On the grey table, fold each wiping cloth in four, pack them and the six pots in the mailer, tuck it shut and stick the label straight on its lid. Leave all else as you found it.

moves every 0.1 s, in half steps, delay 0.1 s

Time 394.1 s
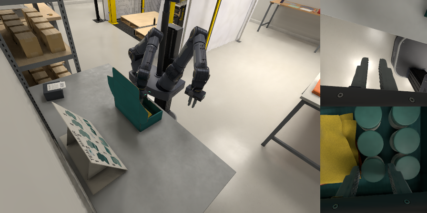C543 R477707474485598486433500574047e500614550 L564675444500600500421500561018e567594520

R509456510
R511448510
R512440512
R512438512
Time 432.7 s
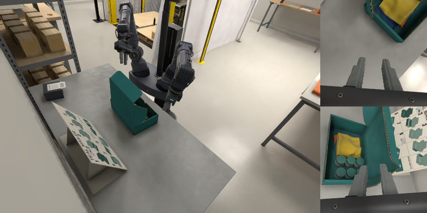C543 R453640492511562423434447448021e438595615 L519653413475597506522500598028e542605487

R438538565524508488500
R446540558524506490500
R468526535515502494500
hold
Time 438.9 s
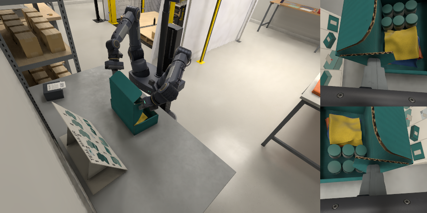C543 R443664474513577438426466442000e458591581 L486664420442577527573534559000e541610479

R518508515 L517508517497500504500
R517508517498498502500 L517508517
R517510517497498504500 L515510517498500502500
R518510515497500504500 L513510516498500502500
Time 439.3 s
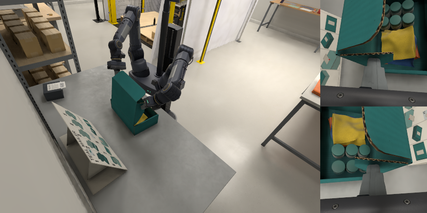C543 R446666477513576437427464442000e458590584 L490666423441576526573536558000e544608482

R518512515497500504500 L515512517497502504500
R518514515 L516512515497502504500
R518514515498500502500 L516514515497500504500
R516514515498500502500 L516512515
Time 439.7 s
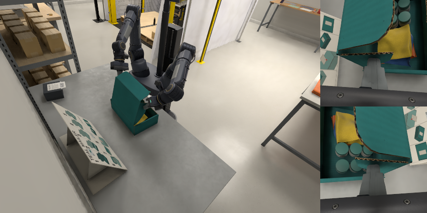C543 R449668480511576435428461443000e459590587 L493668425440576525572539557000e547606485

R516514515497498504500 L515514517498500502500
R514514514 L514514514498500502500
R516516513498500502500 L514514514498500502500
R514516513498500502500 L512514512
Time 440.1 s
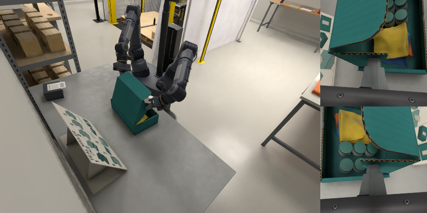C543 R452672482509575434429459443000e459590588 L496672428438575524571541557000e550605487

R509510510 L509510510500502502500
hold
hold
hold
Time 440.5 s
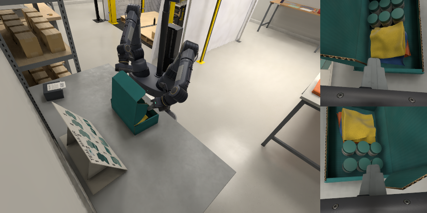C543 R454674483509574433429458444000e459590589 L498674429437574524571542556000e551604488

hold
hold
hold
R496478536500500498540 L530474479497490491540
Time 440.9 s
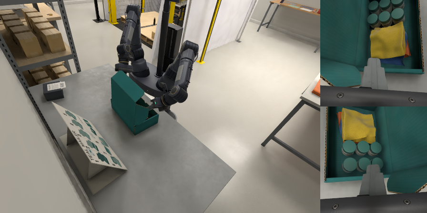C543 R454674483509574434429458443000e459590589 L498674429437574524571542556000e551604488

R490460569503498496540e482498582 L560452455497482483540
R485450579503496494540e466502596 L571440451497478481540
R477456565503496494540 L558450459499480482540
R470462548505498495533 L536458469497486481500
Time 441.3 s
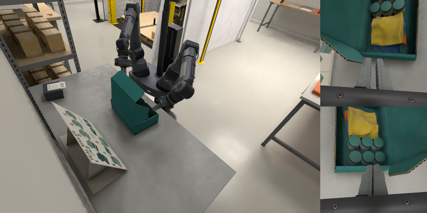C543 R453667494512575434429460442008e455590603 L508666422442580516569537563015e552604489

R467466539507496495500 L517464481493490479500
R459466530511492494500 L499466482490500476500
R448468520517490495500 L482468477490510476500
R439470500521488495500e564480432 L469474466490514476500
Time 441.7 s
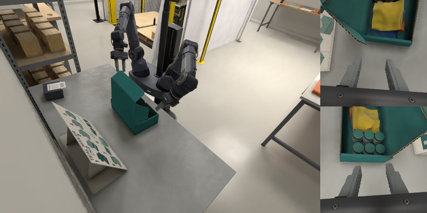C543 R445660502517577439430466438041e443593613 L512658416454588509569529566041e549604488

R436472483521486495500e573480391 L464478461488514476500
R442480470519484495500e550490371 L462482463488514476500
R447490465519482495500 L459486467488516476500
R464502459516482499500 L459498479489520482500
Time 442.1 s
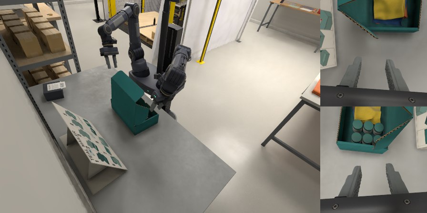C543 R432654499525585453435478427041e455589594 L505653408471596506580520557041e538610481

R477510454514482502500 L457506493490524486500
R493518446511482504500 L453518504492526488500
R504526440512482502500 L443528513494528489500
R516536432510482502500 L438538520494528489500
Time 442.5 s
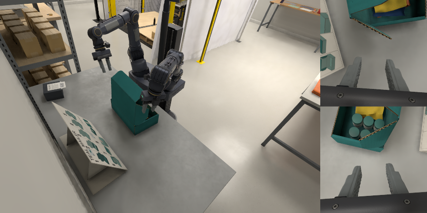C543 R427656489530589466446487417041e455593572 L496655405484599503590514542041e529614477

R524542429510484504500e504546405 L439544524494528489500
R520530453506490503500 L460530520495518493500
R509512481502496500500
L499498506
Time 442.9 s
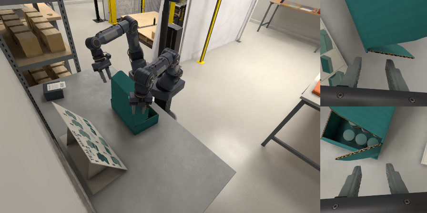C543 R431664475532592477456493410041e456601554 L484663409491600502597508524041e523614479

L499498504500500500500
hold
hold
R508498499 L500498512
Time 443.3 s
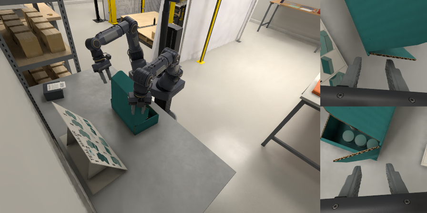C543 R431664475532592477456493410041e456602554 L484663409492600501597508524041e523614479

R519498493 L496498522
R526498490 L495498528
R524500490 L495500528e498482522
R524500492 L495500528e499482520
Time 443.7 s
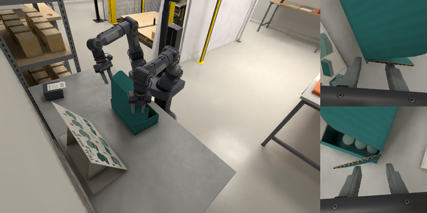C543 R434664473532592477456492410041e457602553 L483663412491600501597508524041e524611481

R524500492 L493498527
R526500490 L493498529
R524500490 L495498528
R515498494 L497500518
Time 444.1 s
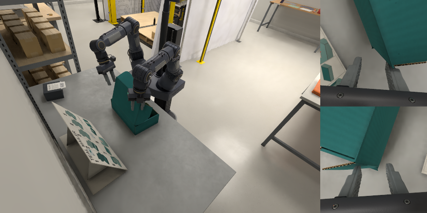C543 R439664471532592477456492410041e459602553 L482663417491600501597508524041e525607486

hold
hold
hold
R503500507498492500538 L501500504506510503538
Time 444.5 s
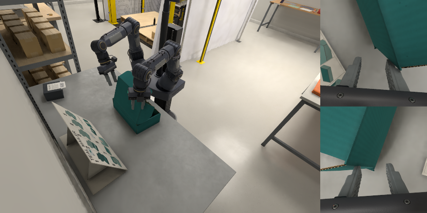C543 R440664471531592478457493410041e460602552 L483664418492600500597507524041e525606487

R500500514498482502500 L508500499511520504500
R494500521497476504500 L517502493511522504500
R492500525499476504500e496500501 L522502490511522504500
R491500527499476504500 L522500491512524502500
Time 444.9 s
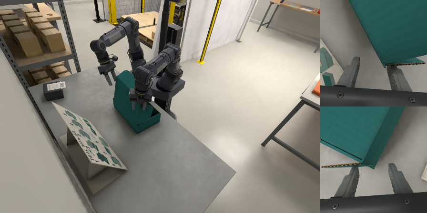C543 R440665473532593481470491405057e458602553 L485664417491599508599508511053e525609484

R492500523499478504500 L520500491510524502500
R493500515500486502500 L511500496
hold
L499498504500500500500
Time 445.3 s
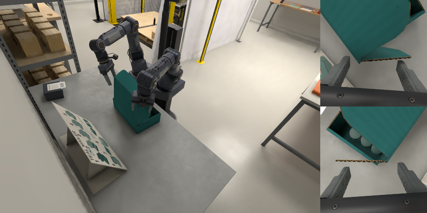C543 R438665477533593485482491402079e457601554 L488664415491599515600509499079e525614478

hold
R502498502
R510498504 L502500511
R517500505500502500500 L503500521500502500500
R522500504 L504498525
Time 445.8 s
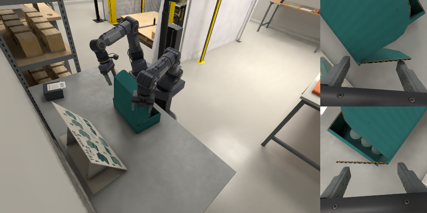C543 R439665477533593485482491402079e458601554 L488665417491598515600509498079e526613479

R522500500 L502498525
R523500498498500502500 L500500524498500502500
R521502497 L498500524
R521500495 L496500526
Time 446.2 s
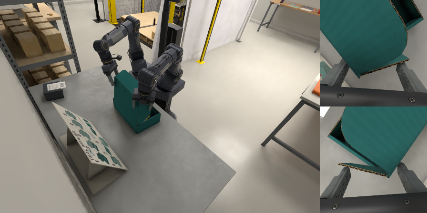C543 R444665476532593484481490402079e460600555 L489665421491599514599510497079e528609483

R520500491 L492498523500500502500
R518500489 L490498523
R516500489 L488498522
R516498487 L486498522
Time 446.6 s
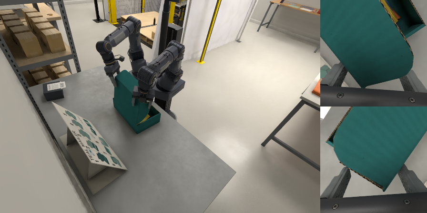C543 R448666474532594484481490402080e462601555 L487665425490599514599511497079e530606486

R514498486 L486498520
R510500491
hold
L499498504
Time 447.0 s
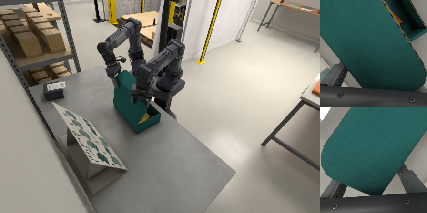C543 R450666471532594484481490402080e462602553 L485665428490599514599511497079e531605488

R500498502
R502498502498500502500e510500500 L501498504
R509502510492500509500 L509502510495500507500
R517506517487500516500 L517506517489500514500
R523508520485500518500 L521508522489500518500
